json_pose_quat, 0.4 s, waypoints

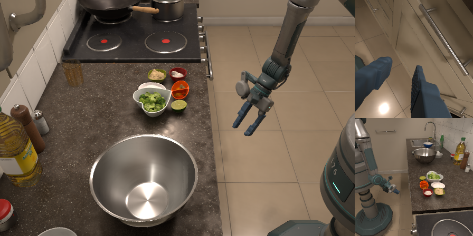R 419 -270 47, 49 31 -81, 67 -73 12, 40. Camera 633 584 892, 1 -73 -69, -100 -1 -1
{"arm": {"position": [0.419, -0.270, 0.047], "rotation": [0.054, -0.880, -0.365, -0.300], "gripper": 0.040}}

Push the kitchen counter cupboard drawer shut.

{"arm": {"position": [0.401, -0.271, 0.057], "rotation": [0.061, -0.881, -0.364, -0.298]}}
